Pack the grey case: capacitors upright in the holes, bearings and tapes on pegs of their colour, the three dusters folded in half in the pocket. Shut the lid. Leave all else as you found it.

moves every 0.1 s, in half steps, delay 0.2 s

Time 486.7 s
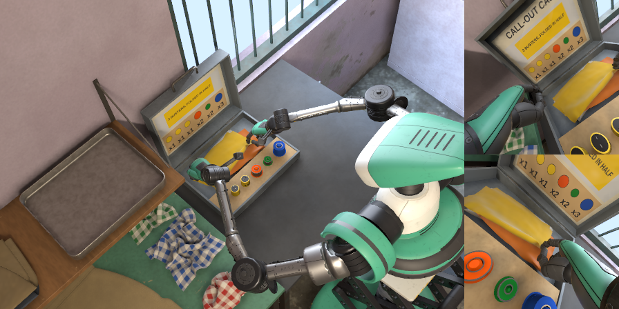C556 R489923544508599490423513563000t532578595i529609621m506540564r490537559l478537554e588854533 L439899497496600509565509424000t533422595i529390621m506460564r490462558l478463554e480863393

R508496494
R508496494
R506496495
R506496495
R506494495
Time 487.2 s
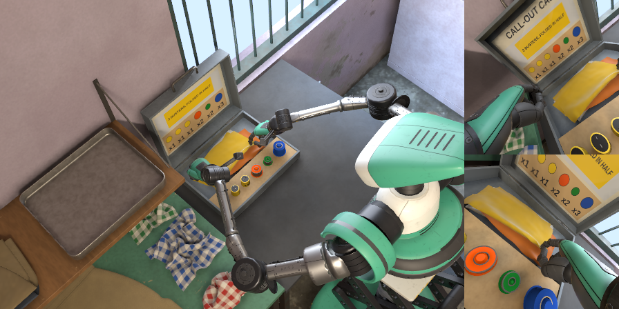C556 R491922542509599489423514563000t532578595i529609621m506540564r490537559l478537554e589854534 L439899497496600509565509424000t533422595i529390621m506460564r490462558l478463554e480863393

R505494496
R504494499
hold
hold
hold
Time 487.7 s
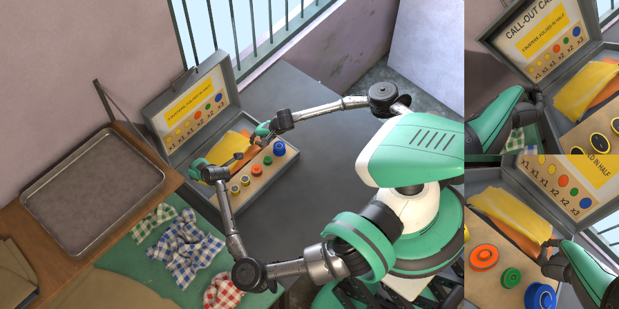C556 R492921542509599489423514563000t532578595i529609621m506540564r490537559l478537554e591853535 L439899497496600509565509424000t533422595i529390621m506460564r490462558l478463554e480863393

R500488497
R500472497
R500462500
R501458502
R501456502501500504500
R504456505504500507500
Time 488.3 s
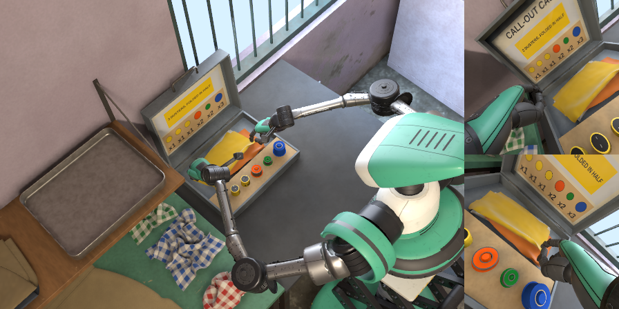C556 R492914542509599490423514563000t532578595i529609621m506540564r490537559l478537554e591850536 L439899497496600509565509424000t533422595i529390621m506460564r490462558l478463554e480863393

R506456508506498508500
R509456514508498509500 L502498499
R510458518506498511500
R511462520506500511500
R511468520506500511500
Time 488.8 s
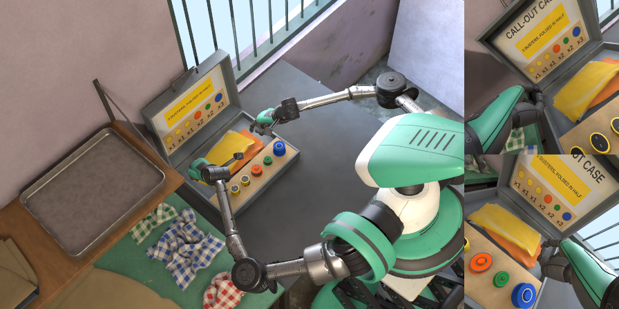C556 R494902545501600495422504562000t532578595i529609621m506540564r490537559l478537554e597845540 L439899497496600509565509424000t533422595i529390621m506460564r490462558l478463554e479862393

R510472518505500509500
R506482511
hold
hold
hold
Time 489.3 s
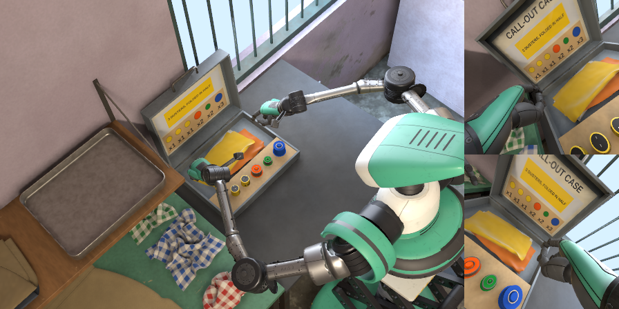C556 R495897548495600498422497563000t532578595i529609621m506540564r490537559l478537554e602844542 L439899497496600509565509424000t533422595i529390621m506460564r490462558l478463554e479862393

R500500500 L496506508496498501500
L491516518491494502500
L489522522488492504500
L488524523485492507500
L488526523484490508500
L491530523482488507500
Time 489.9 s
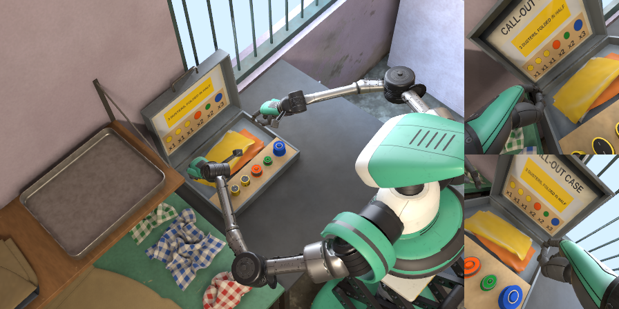C556 R495897548495600498422497563000t532578595i529609621m506540564r490537559l478537554e602844542 L437903500494600501568505427000t533422595i529390621m506460564r490462558l478463554e480863401

L492532522484488505500
L492534519485490507500
L494536515487494506500
L496536514493496504500
L496534511
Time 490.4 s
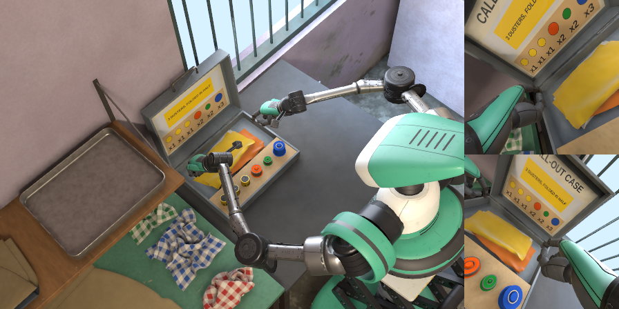C556 R495897548495600498422497563000t532578595i529609621m506540564r490537559l478537554e602844542 L434912505489598485574498433000t533422595i529390621m506460564r490462558l478463554e483864415

L496532508
L498528507
L498526504
L501516502
hold
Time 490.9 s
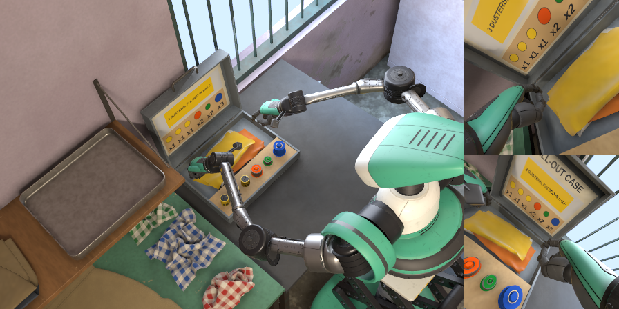C556 R495897548495600498422497563000t532578595i529609621m506540564r490537559l478537554e602844542 L433921508488598483575498434000t533422595i529390621m506460564r490462558l478463554e486866420

hold
L499498498
hold
L498504501
L498508501
L498510501
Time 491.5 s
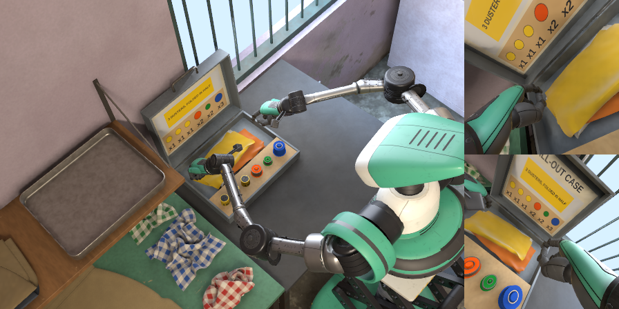C556 R495897548495600498422497563000t532578595i529609621m506540564r490537559l478537554e602844542 L433922508488598483575498434000t533422595i529390621m506460564r490462558l478463554e486867420

L498512501
L500514503
L498514501
L498512501
L498508501
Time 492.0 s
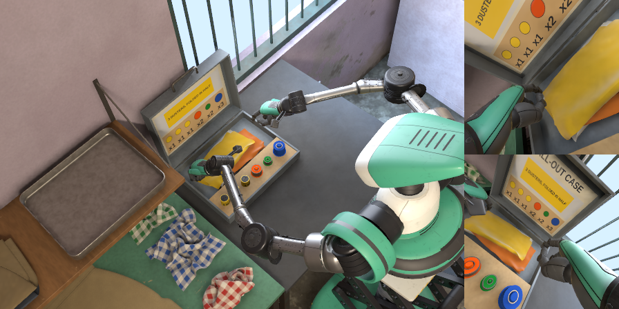C556 R495897548495600498422497563000t532578595i529609621m506540564r490537559l478537554e602844542 L432926508488598483575498434000t533422595i529390621m506460564r490462558l478463554e487868421

L498504501
hold
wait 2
L502500499
L502504499
L500506500
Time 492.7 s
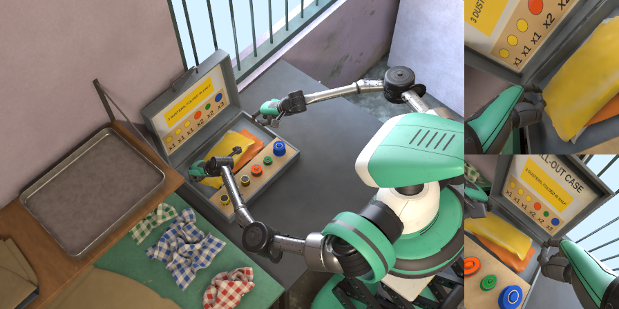C556 R495897548495600498422497563000t532578595i529609621m506540564r490537559l478537554e602844542 L432927509488598483575498434000t533422595i529390621m506460564r490462558l478463554e487868422

L500506500
L502506499
L502506499
L500506500
L501506502
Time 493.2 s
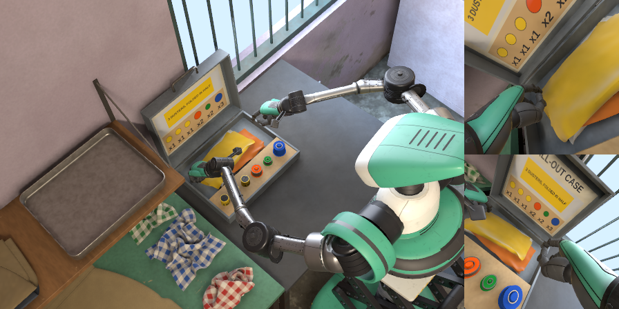C556 R495897548495600498422497563000t532578595i529609621m506540564r490537559l478537554e602844542 L432929508488598483575498434000t533422595i529390621m506460564r490462558l478463554e488868422

L502506499
L500498500
hold
L500500500
hold
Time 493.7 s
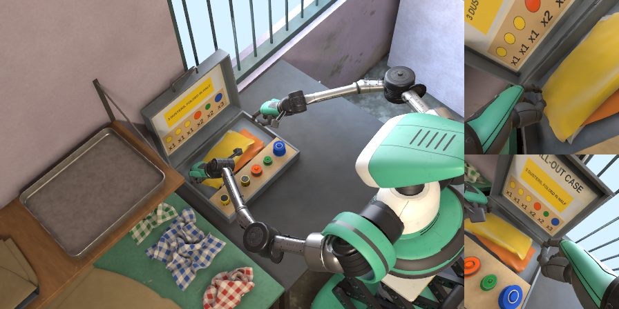C556 R495897548495600498422497563000t532578595i529609621m506540564r490537559l478537554e602844542 L432929509488598483575498434000t533422595i528390621m506460564r490462558l478463554e488869422

hold
hold
Li501501501
L500502500
L499504498
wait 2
L500506500
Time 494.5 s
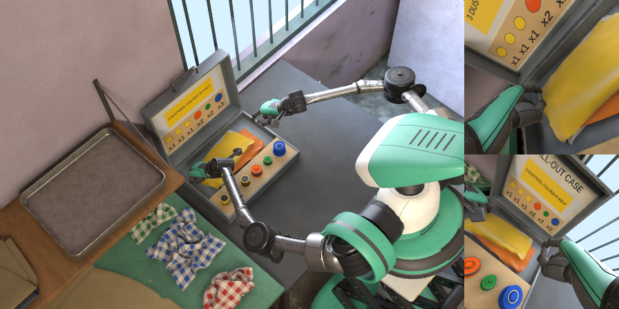C556 R495897548495600498422497563000t532578595i529609621m506540564r490537559l478537554e602844542 L432930509488598484575499434000t533422595i529390622m506460564r490462558l478463554e488869422

hold
Li501499499
L499506498i501500499
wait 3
L499506496
L498506494
L496506493i501500501
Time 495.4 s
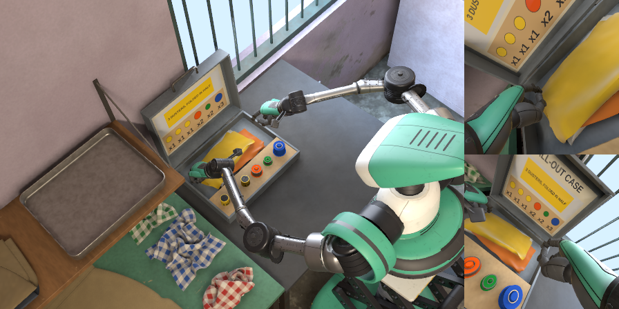C556 R495897548495600498422497563000t532578595i529609621m506540564r490537559l478537554e602844542 L432930509487598484575499434000t533422595i529390621m506460564r490462558l478463554e488869422

L495504494
L494506492i500501501
L492506491
L493506488i498501500
L493506488
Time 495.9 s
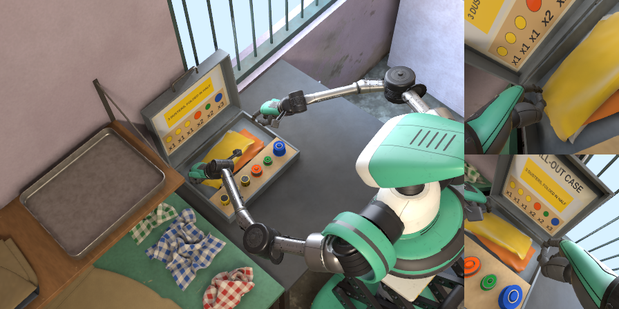C556 R495897548495600498422497563000t532578595i529609621m506540564r490537559l478537554e602844542 L432930508487598485575499433000t533422595i531390621m506460564r490462558l478463554e487869421

L494504489i497502501
L494504489i496503502
L494504489i496504502
L494504489
L496506488
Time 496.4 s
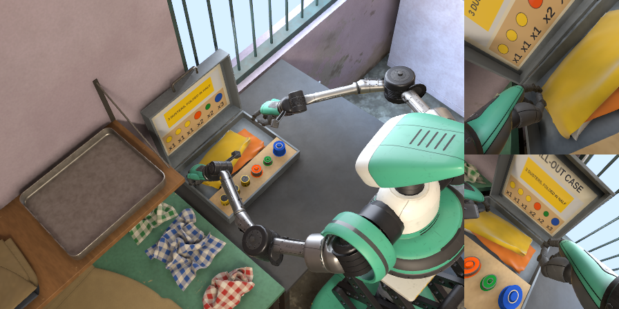C556 R495897548495600498422497563000t532578595i529609621m506540564r490537559l478537554e602844542 L430930506487598484574499433000t533422595i530388621m506460564r490462558l478463554e487869419

L497506487i498504502
L499504486i498505502
L500504487
L500506490i498507502
L500506490i499505502
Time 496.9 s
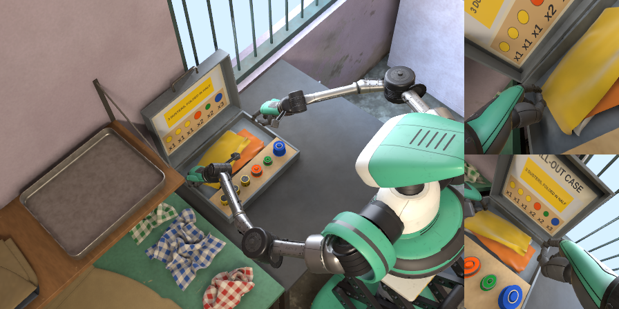C556 R495897548495600498422497563000t532578595i529609621m506540564r490537559l478537554e602844542 L430930504487598484575499433000t533422595i528388621m506460564r490462558l478463554e486869417

L500506490i499507502
hold
Li499508503
Li499508503
hold
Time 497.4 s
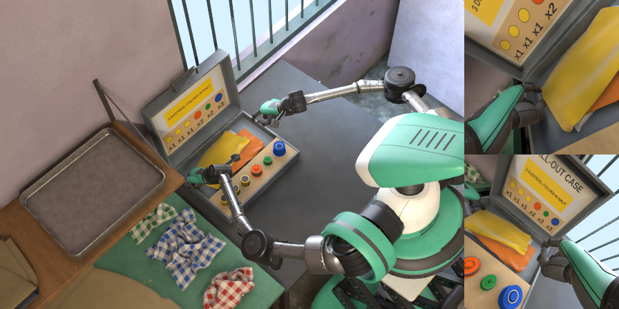C556 R495897548495600498422497563000t532578595i529609621m506540564r490537559l478537554e602844542 L430930503487598485575499434000t533422595i528389621m506460564r490462558l478463554e486870416

L501498494i499508503
L501486494i499509503
L500474497
L502466499i500502500
L503460497i501495498
L503458495i501493498
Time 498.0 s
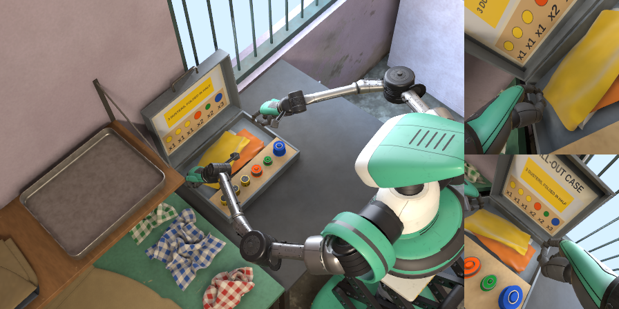C556 R495897548495600498422497562000t532578595i529609621m506540564r490537559l478537554e602844542 L430925503488598484575498434000t533422595i527397624m506460564r490462558l478463554e485868415

L505458493503502500500
L508458494506504498500
L510458490507506496500
L512458490510508497500
L514460489512508496500
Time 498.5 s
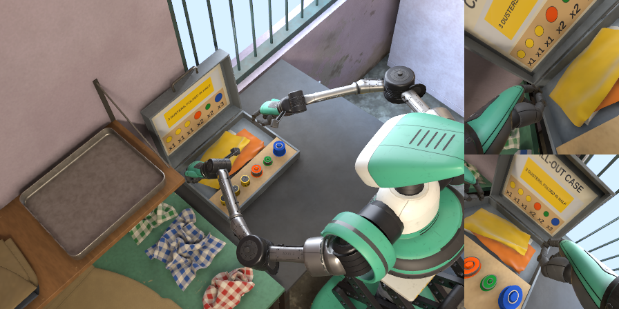C556 R495897548495600498422497563000t532578595i529609621m506540564r490537559l478537554e602844542 L432914501488598487573500432000t533422595i528390622m506460564r490462558l478463554e483866410

L514462486512508496500
L516462485510508497500
L519464485510508497500
L519468485510508497500e494488464
L517470486509508495500
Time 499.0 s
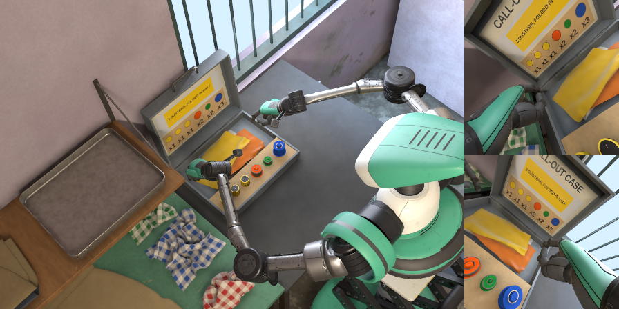C556 R495897548495600498422497563000t532578595i529609621m506540564r490537559l478537554e602844542 L436904498490600499568506427000t533422595i528390622m506460564r490462558l478463554e481865399

L516472487507506496500
L516478487507506496500
L511486491
L505494496
hold
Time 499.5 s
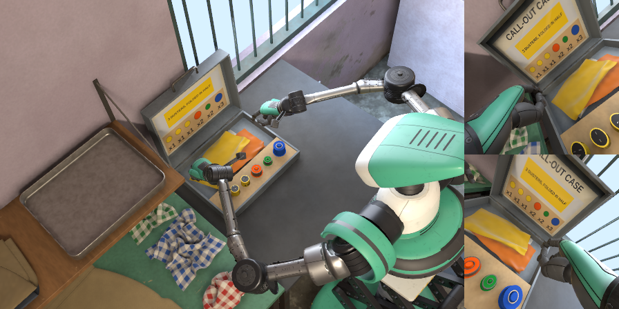C556 R495897548495600498422497563000t532578595i529609621m506540564r490537559l478537554e602844542 L440898495493600506564509424000t533422595i528390622m506460564r490462558l478463554e480863391

hold
E500499
E500487
E500465
E500446
E500445
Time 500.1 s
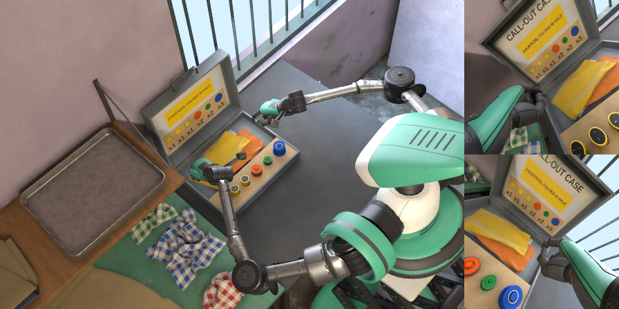C556 R495897548495600498422497563000t532578595i529609621m506540564r490537559l478537554e602844542 L440897495493600506564509424000t533422595i528390622m506460564r490462558l478463554e480863392

E500462
hold
hold
hold
hold
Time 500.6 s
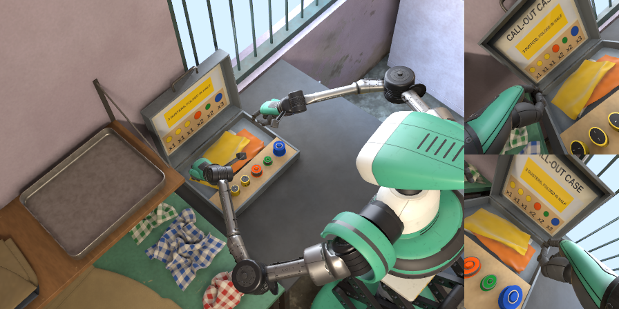C556 R495897548495600498422497563000t532578595i529609621m506540564r490537559l478537554e602844542 L440897495493600506564509424000t533422595i528390622m506460564r490462558l478463554e480863392

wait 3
Lt499510511i499501501m500501507
Lt496534527i498502502m499497530r500500502l500500501
Lt490563530i496503502m500473553r500499504
Lt486576518i496504502m501441552r500498506l501499503
Lt486559503m501443530l501500502
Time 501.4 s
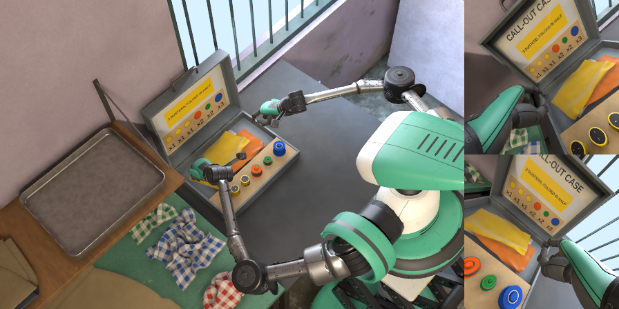C556 R495897548495600498422497563000t532578595i529609621m506540564r490537559l478537554e602844542 L440897495493600506564509424013t529452620i526391623m505457595r490462560l478463555e480863392

Lt491533496m501463507r500499503
Lm500482499l500500501
Lr500499501
hold
Ll500499501
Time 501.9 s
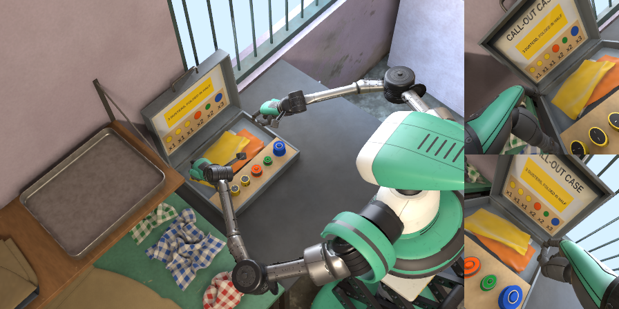C556 R495897548495600498422497563000t532578595i529609621m506540564r490537559l478537554e602844542 L440897495493600506564509424096t516511623i524394624m506395625r490460565l479462558e480863392

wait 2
Ll500499501
Rt500496505i499500500m500499502
Rt498478520i497499502m500498517r500497509l501499503
Rt492446531i494498502m499519548r499504539l501496521
Rt488430525i494496502m499549557r496539561l499514547
Rt486435510m499561542r497567551l493552549
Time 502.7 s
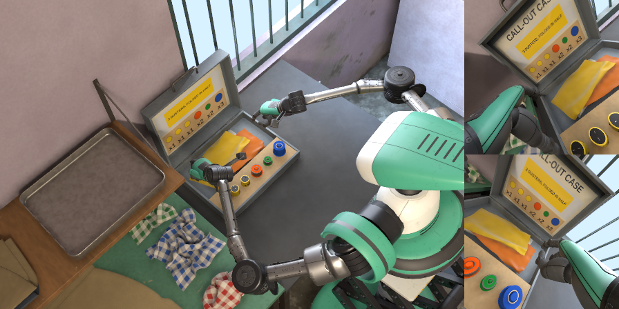C556 R495897548495600498422497563002t531557615i526609623m505539585r490533572l479534560e602844542 L440897495493600506564509424096t516512623i524394624m506394625r490459566l478461560e480863392

Rt489456498i498498501m499544515r498560524l493566527
Rm500524500r500533502l496553501
Rm500512498r501514498l500520495
Rr500508499l500508496
Rl500504498
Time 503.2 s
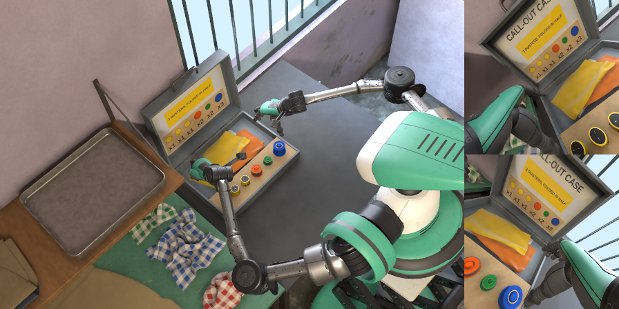C556 R495897548495600498422497563096t515489623i521606624m504603625r487602622l472601604e602844542 L440897495493600506564509424096t516512623i524394624m506394625r490459566l478461560e480863392

Rm500501500l499504498
hold
hold
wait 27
R517494502 L501484504505500503500t499492501i500503501m500504500
R535490505501500502500 L502470509508500506500t499487501i500508501m500509500
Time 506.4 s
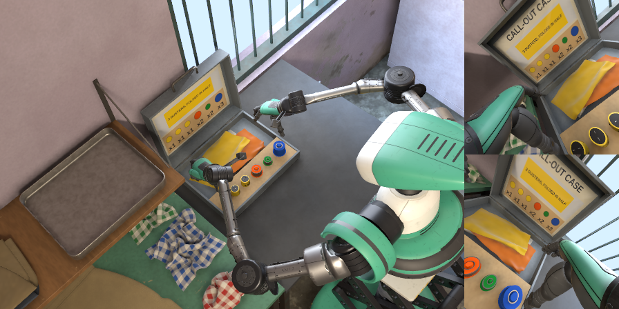C556 R495897548495600498422497563096t515488623i521605624m504607625r487607622l472604602e602844542 L440897495493600506564509424096t516512623i524394624m506394625r490459566l478461560e480863392

R548488508503500503500 L502460512509500508500t500484501i500511501m500513500
R552488510503500503500 L504456515510500510500t500487500i500512500m500513500
R554488510 L503454516512498508500t500487500i500511499m500513500
R556488509501498502500 L502452519513498510500t500485500i500511500m500512500
R562488509503498503500 L502450522514500511500t500484500i500512500m500512500
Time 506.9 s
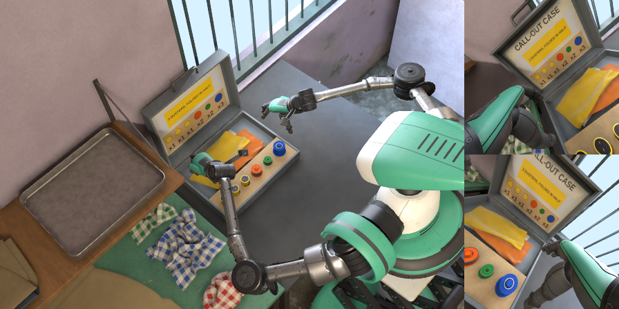C556 R506894550493600500422494563096t515488623i521605624m504607625r487607622l472604602e615842545 L440889498487598514563519425071t515494624i524408626m506409625r490459566l478461560e479862391

R564490509503500503500 L502448522514500511500t500488500i500513500m500512500
R567492510503500503500 L503448523514500511500t500493500i500512500m500512500
R569496508 L503448526514500511500t500499500i500510500m500509500
R570498510501502502500 L503448529514500511500t500498500i500505500m500504500e495492517
R570498510503504503500 L501448530513500510500i500501500
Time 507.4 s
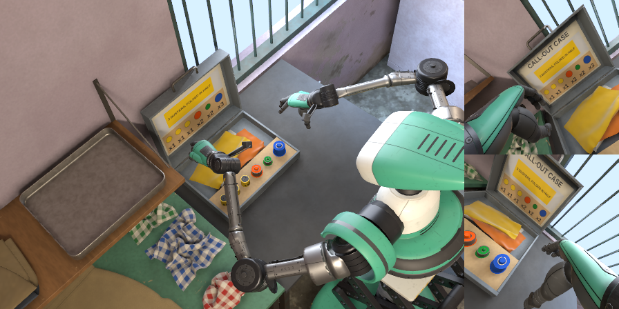C556 R523892553490599503422490562096t515488623i521605624m504607625r487607622l472604602e634841546 L440875505477594526561535429034t515476624i524427625m506428625r490459566l478461560e479861394

R570500510501506504500 L502448532512500511500t501489498i500505499m500505499r500500498l501500498
R567500510500506503500 L502450532512500511500t500499500i500501500m500501500r499500500l501500500
R567500510501506502500 L502452532513500510500t501492498i500506499m500504499r500500499l501500499
R566500508501506502500 L501454533513500510500t499505501i500499501m500499501r500500501l500500501
R563500508501506502500 L501456533512500511500r500500501
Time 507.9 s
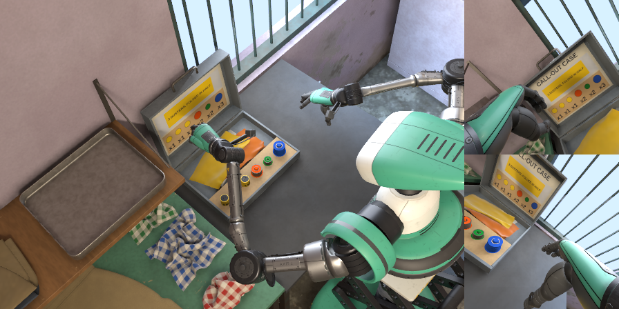C556 R541891556487599506425486565096t515488623i521605624m504607625r487607622l472604602e653840541 L441861514468587537557549434023t515471624i524433625m506433625r490460565l479461559e479860400

R560500508501506502500 L501460533510500510500
R556500509500506503500 L502464532510500510500i500499500
R552498507500504503500 L503466529509500508500t500501500
R548498505501504502500 L500470526508498506500
R541500506501504502500 L502472524508500506500
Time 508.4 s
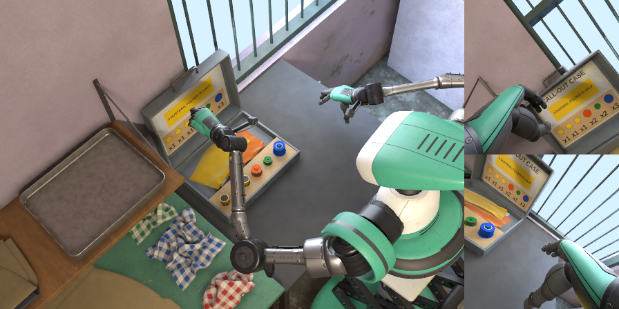C556 R559891558484598508429483569096t515488623i521605624m504607625r487607622l472604602e669838533 L441849524461580546552560439028t515475624i524432626m506432625r490460566l479461559e479859408

R524500504 L501484514
R508500501
L500500500
L500500500
L501498502501500502500
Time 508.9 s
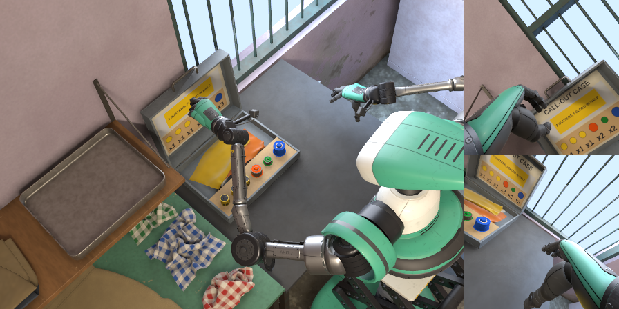C556 R564892559484598509431482570096t515488623i521605624m504607625r487607622l472604602e674836529 L441845527458577549550564441028t515475624i524432626m506432625r490460566l479461559e480858411

L499490508503500503500
L497484518505500503500
L496478527507500505500e502488522
L494476531507500505500
L492476535507500505500
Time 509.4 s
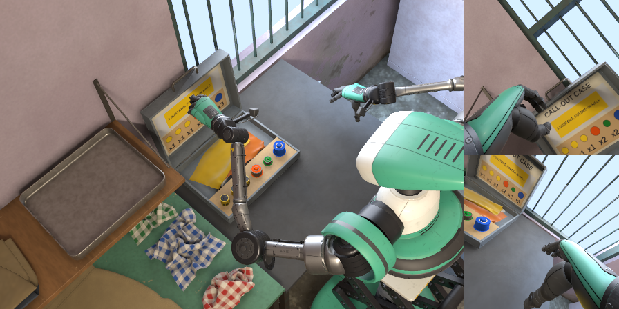C556 R564891559484598509431483570096t515488623i521605624m504607625r487607622l472604602e674836529 L440843530457575551549566443028t515475624i524432626m506432625r490460566l479461559e480857414

L491478536508500506500
L490480539509500508500
L489482537509498508500
L488484539508498506500
L486486537508500506500
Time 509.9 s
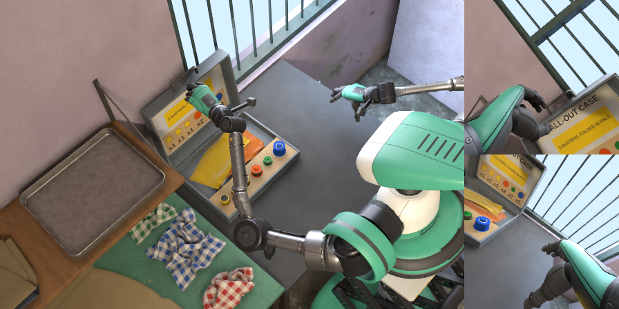C556 R564892559484598509431483570096t515488623i521605624m504607625r487607622l472604602e674836529 L438837540453569555545573448028t515475624i524432626m506432625r490460566l479461559e483855424

L485488535508500506500
L484490534508500506500
L486494530505500506500
L487496526505500506500
L493496516
